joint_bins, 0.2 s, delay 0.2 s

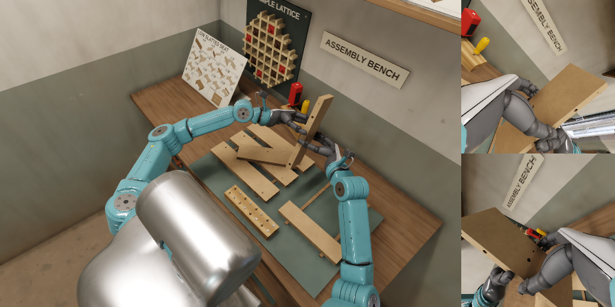R joints 67 14 -39 86 62 -47 98, 629 55 320, 2 100 0, 93 -1 -37, 77, tips 15 -2 125, 23 90 125, 5 90 125. L joints 84 39 -61 84 104 -35 82, 640 67 349, 0 -100 0, -93 0 37, 73, tips 15 -1 125, 24 -89 125, 7 -89 125. Torso joints 290. Base. Camera 18 -170 959, 47 44 -77, 68 -73 0

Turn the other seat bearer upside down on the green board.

128 128 128 128 128 128 128 245 128 124 127 128 136 128 128 137 128 128 128 128 128 128 128 128 155 128 128 128 128 128 128 128 128 128 128 128 128 128
